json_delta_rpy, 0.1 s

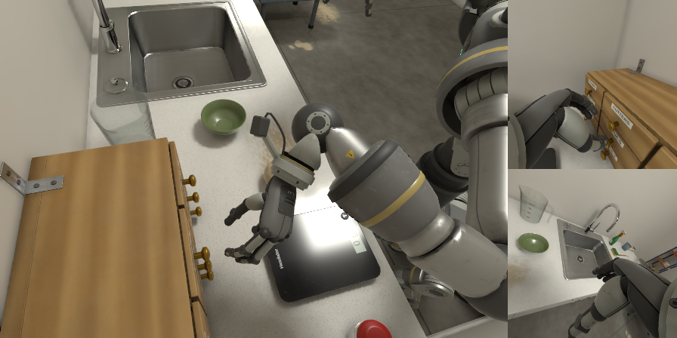R 481 82 292, 0 0 -100, 100 0 0, 81, tips 13 -10 103, 18 89 104, 3 90 105, -11 90 102, -24 88 86. L 432 637 190, 53 46 -71, 63 -78 -3, 37, tips 12 -14 105, 20 -64 105, 5 -64 105, -8 -34 56, -18 -33 50. Camera 351 774 606, 23 -51 -83, -87 -50 7

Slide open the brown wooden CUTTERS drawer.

{"left": {"position": {"x": 0.7, "y": 2.8, "z": -1.7}, "rotation": {"roll": 0.5, "pitch": -1.3, "yaw": 1.4}}}
